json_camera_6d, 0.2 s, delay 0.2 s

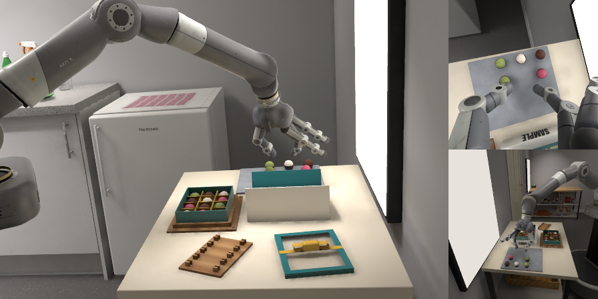R 170 4 1455, 27 76 59, 92 -3 -39, 40, tips 0 -33 176, 30 125 157, 0 30 178, -30 125 157. Base. Camera 515, -9 -96 -28
{"arm": {"position": [0.170, 0.004, 1.455], "rotation": [0.284, -0.647, 0.708, 0.919, -0.027, -0.394], "gripper": 0.040, "thumb": [0.000, -0.033, 0.176], "index": [0.030, 0.125, 0.157], "middle": [0.000, 0.030, 0.178], "ring": [-0.030, 0.125, 0.157]}, "base": [0.000, 0.000, 0.000]}

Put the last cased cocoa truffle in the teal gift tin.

{"arm": {"position": [0.229, -0.007, 1.505], "rotation": [0.549, -0.703, 0.453, 0.690, 0.075, -0.719], "gripper": 0.040, "thumb": [0.000, -0.033, 0.176], "index": [0.030, 0.124, 0.157], "middle": [0.000, 0.030, 0.178], "ring": [-0.030, 0.125, 0.157]}, "base": [0.000, 0.000, 0.000]}
